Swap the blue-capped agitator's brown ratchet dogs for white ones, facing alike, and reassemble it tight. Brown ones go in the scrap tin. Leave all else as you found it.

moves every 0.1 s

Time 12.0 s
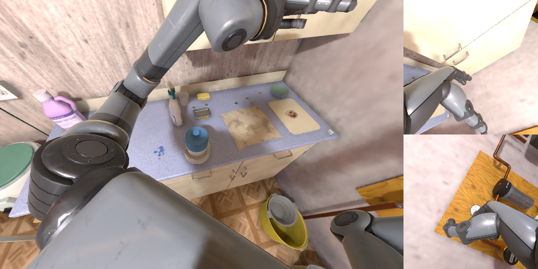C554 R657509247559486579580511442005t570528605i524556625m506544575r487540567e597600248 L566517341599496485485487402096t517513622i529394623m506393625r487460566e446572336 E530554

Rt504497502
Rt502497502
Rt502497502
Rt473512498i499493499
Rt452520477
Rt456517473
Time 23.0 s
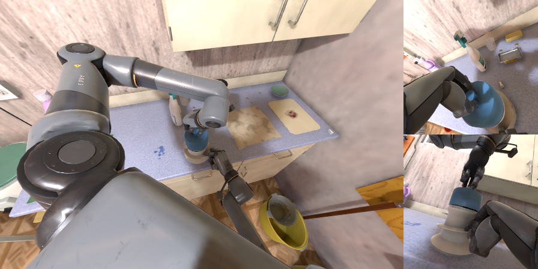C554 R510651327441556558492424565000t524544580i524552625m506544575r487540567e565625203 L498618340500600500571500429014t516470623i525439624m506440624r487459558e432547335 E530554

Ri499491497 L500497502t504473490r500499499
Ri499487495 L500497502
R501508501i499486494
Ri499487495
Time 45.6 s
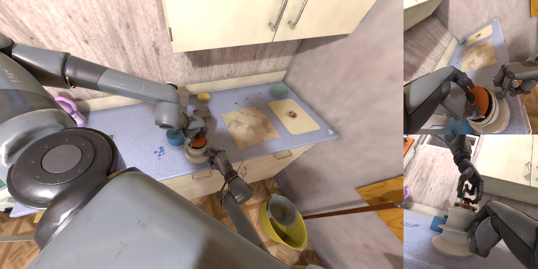C554 R509651327440554559493423564000t524544581i524550625m506544575r487540567e564625203 L500626338500600500429500429045t517484624i526423625m506422625r487460566e407531312 E530554

hold
hold
hold
hold
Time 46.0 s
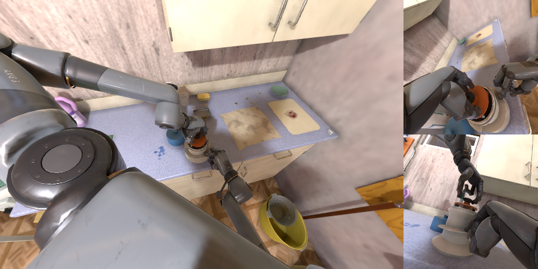C554 R509651328440554559493423564000t524544581i524550625m506544575r487540567e564625203 L500626338500600500430500429045t517484624i526423625m506422625r487460566e407531312 E530554

hold
L500501500
Ri500494497
Ri500494497
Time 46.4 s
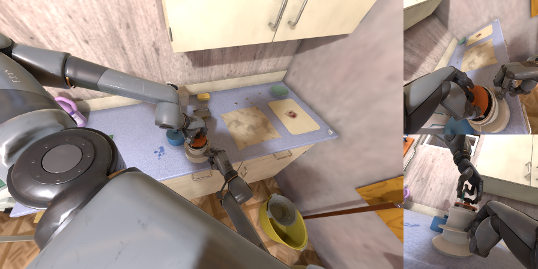C554 R509651328440554559493423564000t524544581i524550625m506544575r487540567e564625203 L500626338500600500430500429045t517484624i526423625m506422625r487460566e407531312 E530554

Ri500495497
hold
hold
hold
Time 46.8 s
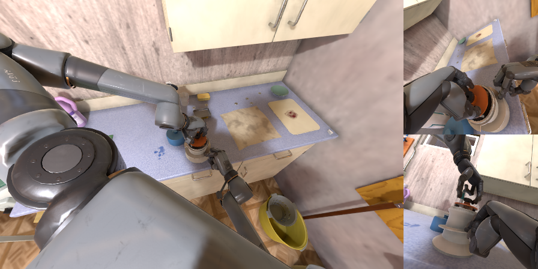C554 R509651328440554559493423564000t524544581i524550625m506544575r487540567e564625203 L500626338500600500430500429045t517484624i526423625m506422625r487460566e407531313 E530554

hold
hold
hold
hold
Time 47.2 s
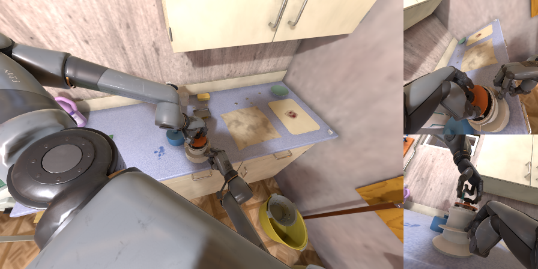C554 R509651328440554559493423564000t524544581i524550625m506544575r487540567e564625203 L500626338500600500430500429045t517484624i526423625m506422625r487460566e407531313 E530554

hold
hold
hold
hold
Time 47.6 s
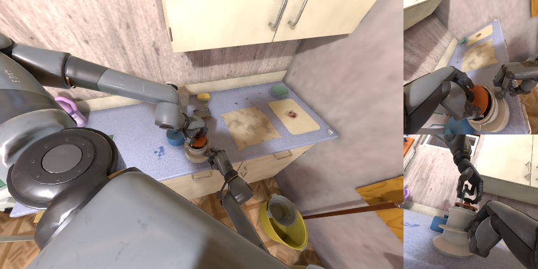C554 R509651328440554559493423564000t524544581i524550625m506544575r487540567e564625203 L500626338500600500430500429045t517484624i526423625m506422625r487460566e407531313 E530554

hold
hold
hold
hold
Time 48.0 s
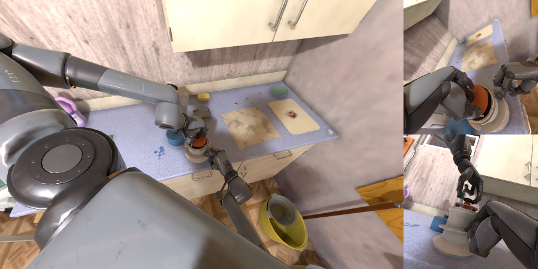C554 R510651328440554559493423564000t524544581i524550625m506544575r487540567e564625203 L500626338500600500430500429045t517484624i526423625m506422625r487460566e407531313 E530554

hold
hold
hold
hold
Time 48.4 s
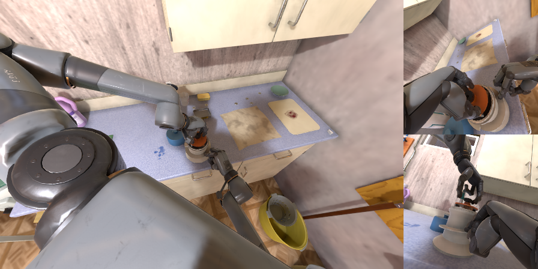C554 R510651328440554559493423564000t524544581i524550625m506544575r487540567e564625203 L500626338500600500430500429045t517484624i526423625m506422625r487460566e407531313 E530554

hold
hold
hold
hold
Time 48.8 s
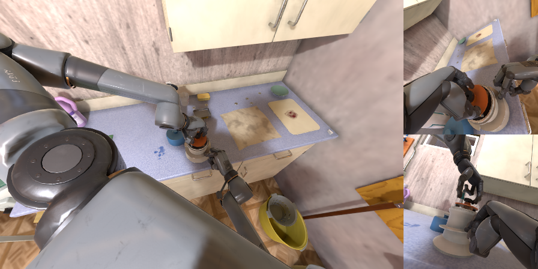C554 R509651328440554559493423564000t524544581i524550625m506544575r487540567e564625203 L500626338500600500430500429045t517484624i526423625m506422625r487460566e407531313 E530554

Ri500495498 L500500504t500499500i500502500m500501500
L500500507t500495500i499505500m500505500
L501500506
L501500503500497500500t500495500i499506500m500505500
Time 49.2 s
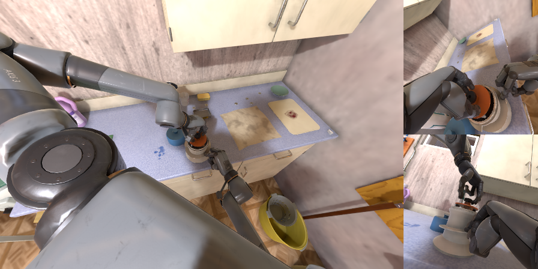C554 R510651328440554559493423564000t524544581i524550625m506544575r487540567e564625203 L500626340500600500430500429038t517481624i526427625m506426625r487460566e407531313 E530554

L500500500499483500500t500496500i499506500m500505500
L499501500499468501500t500496500i499506500m500505500
L500501501500459501500t500496500i499506500m500502500
L500501502500451501500t500496500i500501500m500499500e539506535
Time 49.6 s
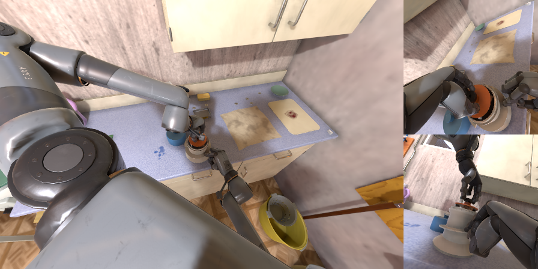C554 R510651328440554559493423564000t524544581i524550625m506544575r487540567e564625203 L500626340500600499456499410030t517477624i525432625m506430625r487460566e413532320 E530554

L499501502500445501500t500495500m500499500
L498500501501443502500t500495500
L499500501501442502500t500496500
L499501500500442502500t500495500
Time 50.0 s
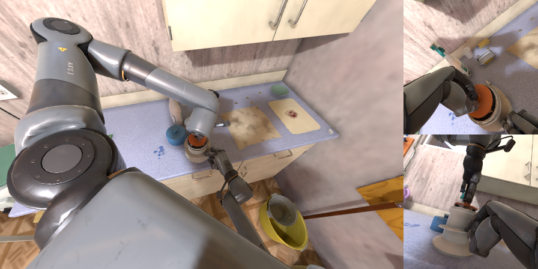C554 R509650327440554559493423564000t524544581i524550625m506544575r487540567e564625203 L499625340501600500545499411025t517472624i525431625m506429625r487460566e433536334 E530554

L499501500500443501500t500496499i500505499m500503499e533516515
L499501500500444501500t500489497i499508498m500506498r500499498
L498501500500444501500t501483494i499512497m500509497r500500497e517514506
L498500500500443501500t502482494
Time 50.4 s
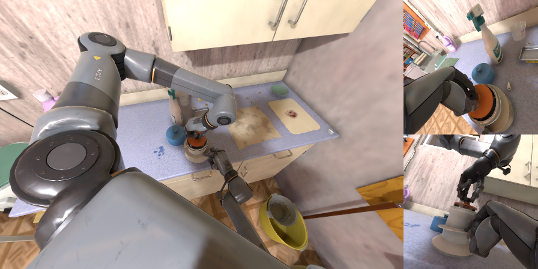C554 R509650327440554559493423564000t524544581i524550625m506544575r487540567e564625203 L499625340501600500594500466022t517471624i525432625m506432624r487460565e444544339 E530554

L499500500500443500500t502482494i499512497m500506498r500500497
L499500499500444500500r500500497e495509499
L500500499500444500500
L500500499500443500500r500500497
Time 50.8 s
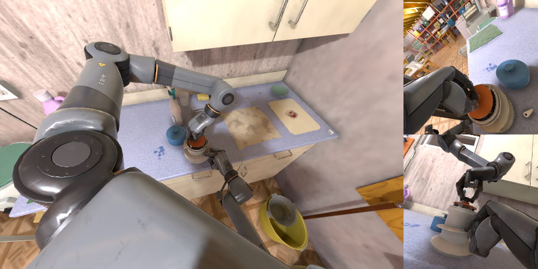C554 R509650327440554559493423564000t524544581i524550625m506544575r487540567e564625202 L499625340500600501588500548020t517470623i525433625m506433623r487460562e443548339 E530554

L500500500500443500500
L500501500500443500500
L501501499500444500500r500499498
L501501499500444499500
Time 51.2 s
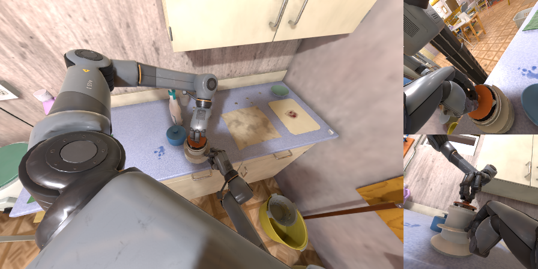C554 R510650327440554559493423564000t524544581i524550625m506544575r487540567e565625203 L499625340499600500520500598020t517470623i525433625m506433623r487460559e431550334 E530554

L502501499501444499500
Ri500496498 L501501499500443500500r500499499
Ri500496498 L501501500500443500500
Ri500496498 L502501500501443499500
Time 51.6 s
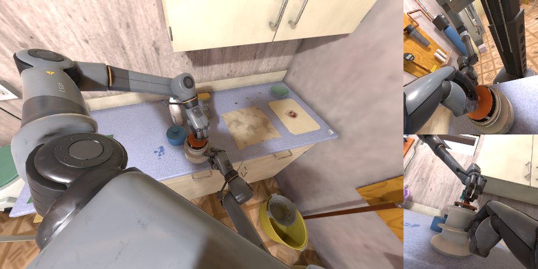C554 R510650327440554559493423564000t524544581i524550625m506544575r487540567e565625203 L499625340499600500439499579020t516470623i525434625m506434623r487458557e414545324 E530554

Ri500496498 L502501500501445499500
Ri500496498 L502500499501450499500
Ri500496498 L503500499501455500500
L503500499500468499500t504481494m500505499r500499499
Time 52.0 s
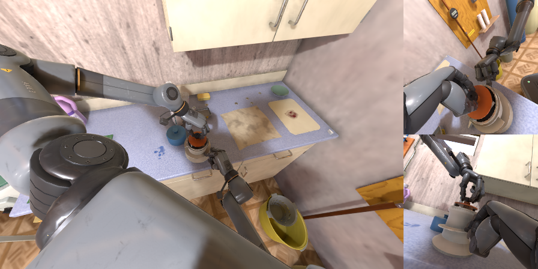C554 R510650328440554559493423564000t524544581i524550625m506544575r487540567e565625203 L499625340499600500400499504020t516471623i525434625m506434623r487458557e405537313 E530554

hold
Ri500495498 L502500500501498499500
hold
hold
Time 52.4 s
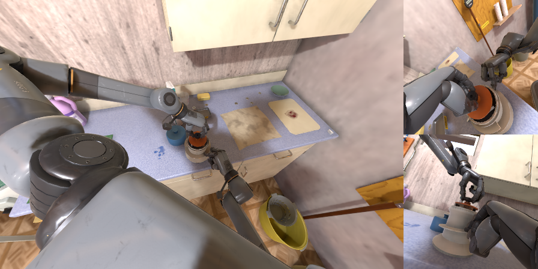C554 R510650327440554559493423564000t524544581i524550625m506544575r487540567e565625203 L500625340500600500400500491020t516471623i525434625m506434624r486457556e404536311 E530554

Lt504482495i499510497
L502500499t502491498i500505499m500502499
L502500499500502501500t499500500i500499500m500499500
L502500499500503501500t500501500
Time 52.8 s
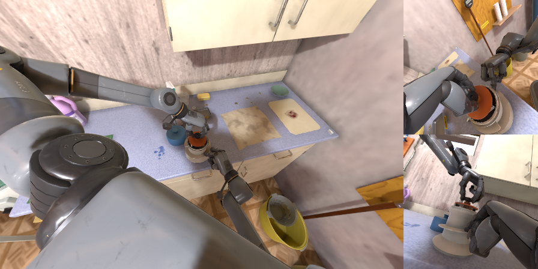C554 R510650327440554559493423564000t524544581i524550625m506544575r487540567e565625203 L500625340500600499400500492023t516472624i525433625m506433624r486457556e404536311 E530554

L502500499501505500500t500501500i500498500m500498500
L501500499501509500500t501501500i500498500m500498500
L501501499500515500500t501502499i500496500m500496500
L500501500500531500500t501509500i501491500m500491501r500502504
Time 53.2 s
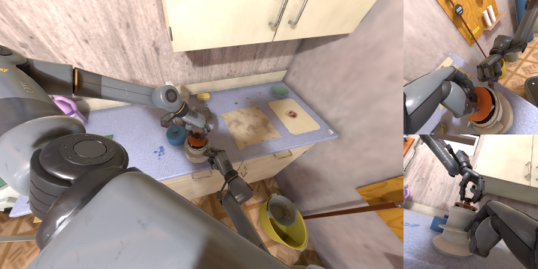C554 R510650328440554559493423564000t524544581i524550625m506544575r487540567e565625203 L500625339500600500401500511029t516476624i526430625m506430624r486457556e405537313 E530554

R501506500 L500501500500547500500t501511500m500491501r500501505e516514522
L500501501500554500500t501509500m500495501r500501505
L501500501500556500500t500503500m500498500r500501506
L500500500500556500500r500501505
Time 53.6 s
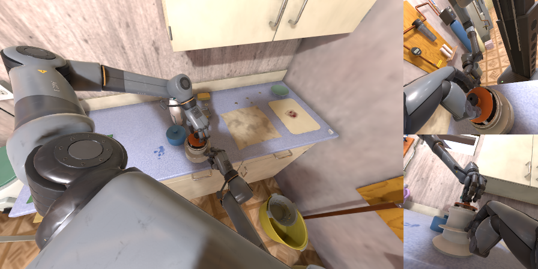C554 R509650327440554559493423564000t524544581i524550625m506544575r487540567e565625202 L500624339501600500439500579046t517485624i526423625m506423625r487459563e414544323 E530554

L500500501500556500500t500499500r500501504
L500501501500555501500e538512525
L500501501500555501500r500500501
L500500502501556501500r500500501
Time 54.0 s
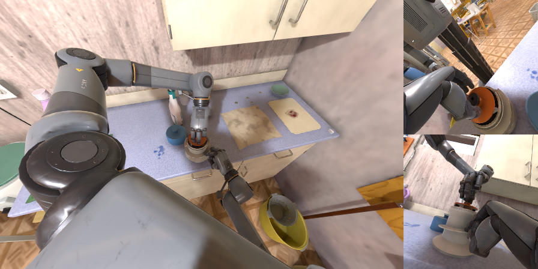C554 R509649327440554559493423564000t524544581i524550625m506544575r487540567e565625202 L499624339501600500507500600045t517484624i526423625m506422625r487460566e429549334 E530554

L499500501501556501500
L499501501501556501500e531496511
L500501502501556501500
L500500502501556500500
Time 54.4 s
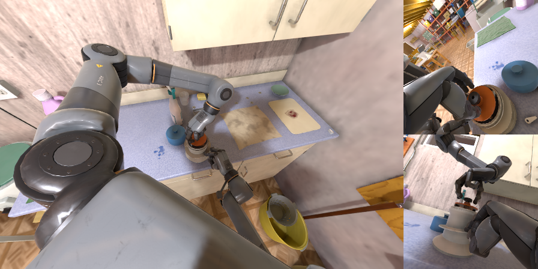C554 R509650327440554559493423564000t524544581i524550625m506544575r487540567e565625203 L499624339501600499585500553045t517484624i526423625m506422625r487460567e442549338 E530554

L500501501501555500500
L500500502501555500500
L500500502501556500500e502483499
Re500498500 L500500501500556500500
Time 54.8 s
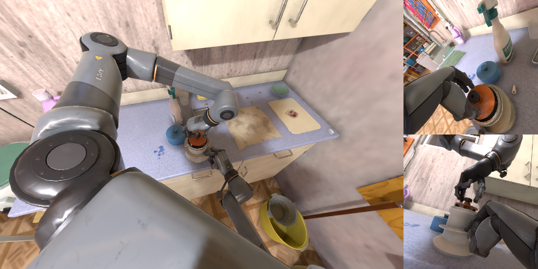C554 R509649327440554559493423564000t524544581i524550625m506544575r487540567e565625202 L499624340500600500596500473045t517484624i526423625m506422625r487460567e445543339 E530554

L501500501500555500500
L501500501500555499500
L500501500500555499500
L500500500500555500500
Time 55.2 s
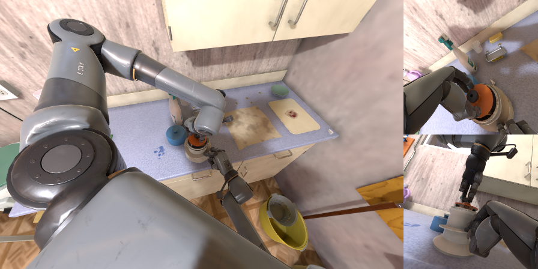C554 R509650327440554559493423564000t524544581i524550625m506544575r487540567e565625203 L500625340500600500545500411045t517484624i526423625m506422625r487460567e436536335 E530554

Ri500495497 L500500500500555500500
L501499500500555499500
L501499499499554499500
L500500499499550499500
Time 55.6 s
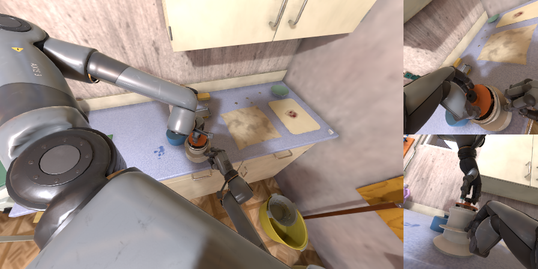C554 R510650327440554559493423564000t524544581i524550625m506544575r487540567e565625203 L500625340499600500474499403045t517484624i526423625m506422625r487460567e416531322 E530554

L499501500499545499500
L500500502500534498500
L500499503500517498500
hold
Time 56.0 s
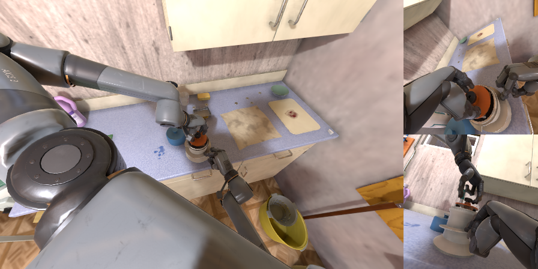C554 R510650327440554559493423564000t524544581i524550625m506544575r487540567e565625203 L500624340500600500431500428045t517484624i526423625m506422625r487460567e407531312 E530554

hold
hold
L500501501
hold
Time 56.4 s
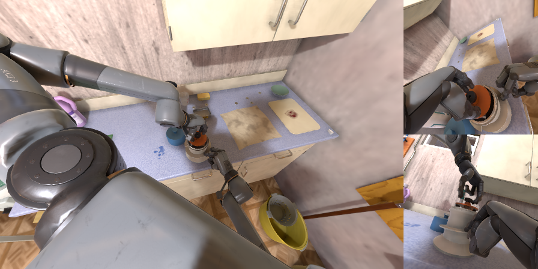C554 R509650327440554559493423564000t524544581i524550625m506544575r487540567e565625203 L500625340500600500431500428045t517484624i526423625m506422625r487460567e407531312 E530554

hold
hold
hold
hold
hold
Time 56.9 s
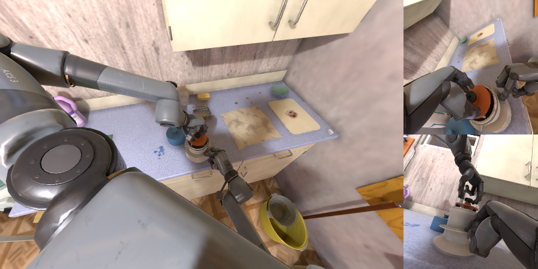C554 R509650327440554559493423564000t524544581i524550625m506544575r487540567e565625203 L500625340500600500431500427045t517484624i526423625m506422625r487460567e407531312 E530554

hold
hold
hold
hold
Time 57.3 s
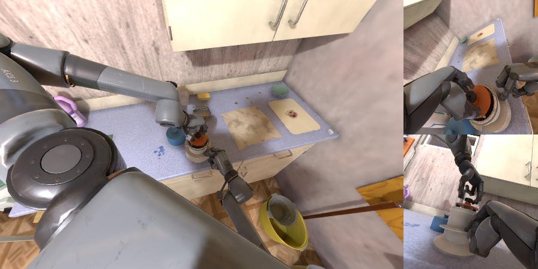C554 R509650327440554559493423564000t524544581i524550625m506544575r487540567e565625203 L500625340500600500431500427045t517484624i526423625m506422625r487460567e407531312 E530554

Ri500494497
Ri500494497
Ri500494497
Ri500494497
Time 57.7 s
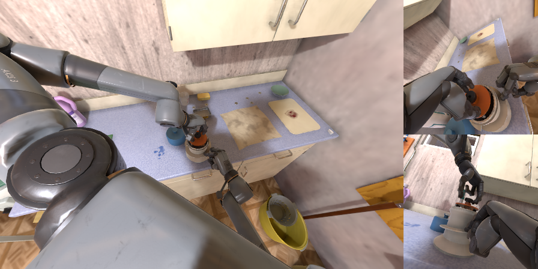C554 R509650327440554559493423564000t524544581i524550625m506544575r487540567e565625203 L500625340500600500431500427045t517484624i526423625m506422625r487460567e407531312 E530554

Ri500494497
Ri500494497
Ri500494497
Ri500494497
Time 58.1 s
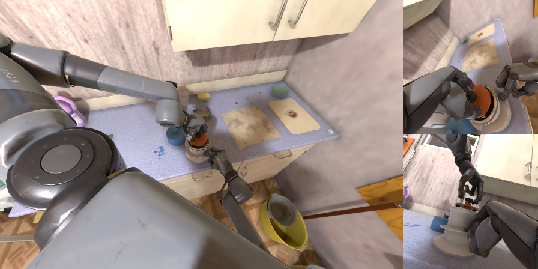C554 R509650327440554559493423564000t524544581i524550625m506544575r487540567e565625203 L500625340500600500431500427045t517484624i526423625m506422625r487460567e407531312 E530554

Ri500494497
Ri500494497
Ri500494497
Ri500494497
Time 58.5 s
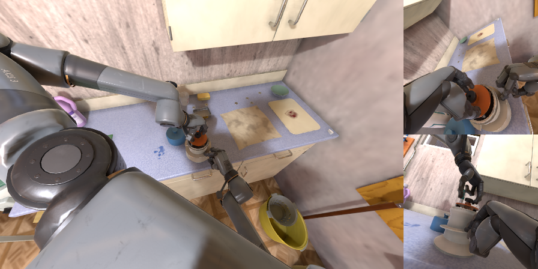C554 R509650327440554559493423564000t524544581i524550625m506544575r487540567e565625203 L500625340500600500431500427045t517484624i526423625m506422625r487460567e407531312 E530554

Ri500494497
Ri500494497
Ri500494497
Ri500494497 Lt500498500i500503500m500502500
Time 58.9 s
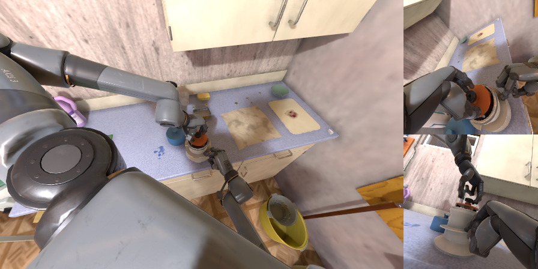C554 R509650327440554559493423564000t524544581i524550625m506544575r487540567e565625203 L500625340500600500431500427045t517484624i526423625m506422625r487460567e407531312 E530554

Ri500494497 L501500502t500495500i499506500m500505500
Ri500494497 L501501503t500495500
Ri500494497 Lt500495500i499506500m500505500
Ri500494497 L500501501500499500500t500496500i499507500m500505500
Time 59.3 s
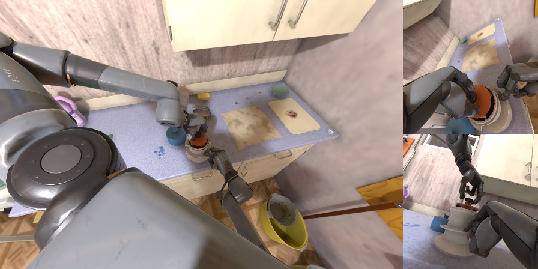C554 R509650327440554559493423564000t524544581i524550625m506544575r487540567e565625203 L500625340500600500431500427036t517480624i526428625m506427625r487460567e407531313 E530554

Ri500494497 L500501500500486501500t500496500i499506500m500505500
Ri500495497 L500501500500469501500t500496500i499507500m500505500
L500501501500459501500t500495500i500502499m500500499
L499501502500451501500t500495500m500499500e539504536
